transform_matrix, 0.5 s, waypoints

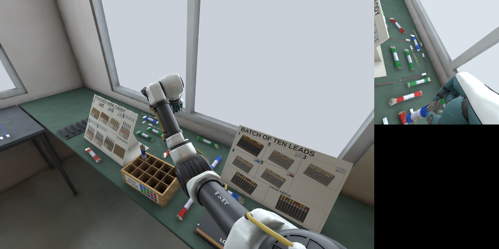R 616 -431 1069, -4 -1 -100, 80 -59 -3, 10, tips 15 29 124, 15 64 125, 7 45 63, -10 43 56, -22 42 51. Base. Head -40 32. Camera 81 -62 1466, 63 -55 -55, -64 -76 2
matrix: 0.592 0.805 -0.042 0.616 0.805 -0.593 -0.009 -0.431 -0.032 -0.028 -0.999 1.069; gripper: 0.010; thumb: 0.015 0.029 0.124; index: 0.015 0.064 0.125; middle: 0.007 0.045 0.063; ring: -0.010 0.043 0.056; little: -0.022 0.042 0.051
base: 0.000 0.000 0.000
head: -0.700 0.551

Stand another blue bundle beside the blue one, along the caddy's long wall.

matrix: 0.457 0.890 0.002 0.626 0.890 -0.457 0.001 -0.313 0.002 0.002 -1.000 1.105; gripper: 0.000; thumb: 0.016 0.045 0.119; index: 0.018 0.048 0.120; little: -0.021 0.041 0.052
head: -0.698 0.551
